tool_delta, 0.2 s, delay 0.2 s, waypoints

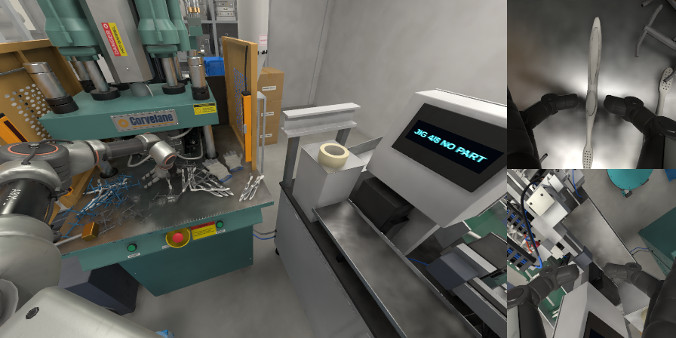R 432 191 52, 0 100 0, -96 0 30, 26, tips 0 -23 129, 23 101 131, 0 21 130, -23 101 131. L -432 593 656, -34 87 35, 85 13 51, 26, tips 0 22 129, 23 -100 131, 0 -21 131, -23 -100 131. Base. Head 17 39. Camera 1550, 0 63 78, 100 0 0

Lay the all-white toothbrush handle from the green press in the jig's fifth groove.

R500500500500500500499t500500500i500503498m500500500r500503498 L498501504500500500499t500500500i500498498m500500500r500498498 B500500500
